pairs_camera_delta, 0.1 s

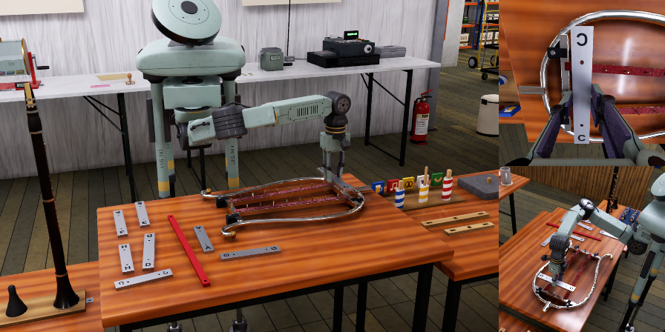R 282 29 1672, 2 94 35, -95 13 -27, 29. Base. Camera 719, -2 -94 -35

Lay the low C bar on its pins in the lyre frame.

position x=-4 y=+12 z=+13 rotation rx=-0.1 ry=+0.9 rz=+0.3 grip=-11 | base forward=+0 left=+0 turn_left=+0.0
